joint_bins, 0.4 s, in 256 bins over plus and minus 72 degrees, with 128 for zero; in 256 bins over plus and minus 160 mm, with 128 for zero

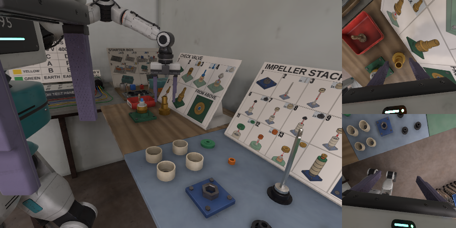R joints 106 56 -80 120 -69 105 -112, 358 -227 227, 0 0 -100, 0 -100 0, 128. L joints -52 127 32 91 114 -66 112, 477 399 72, -1 0 -100, 100 1 -1, 72. Torso joints 316. Base. Camera 471 -412 330, 4 92 -38, 100 -4 2

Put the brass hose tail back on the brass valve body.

128 128 128 128 128 128 128 255 117 130 126 127 125 140 130 144 128 128 128 128
